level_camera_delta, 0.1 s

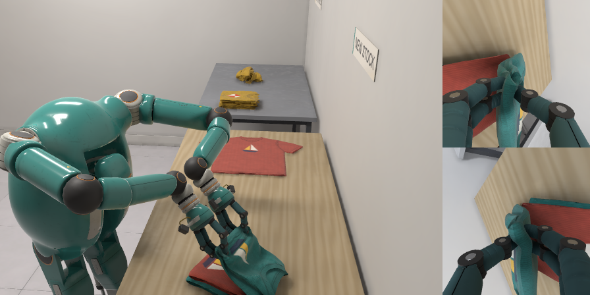R 12 801 1154, 60 71 -37, -60 71 38, 3, tips 0 -3 144, 12 16 147, -12 19 146. L 73 799 1258, 63 70 -35, 58 -72 -38, 5, tips 0 2 144, 12 -20 146, -12 -20 146. Base. Camera 945, 0 39 92, 100 -1 0

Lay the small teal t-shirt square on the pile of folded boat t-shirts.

R493511503500500500497t500519488i500481493m500485495 L494511504500500499495t500482489i500517494m500516494 B500500500
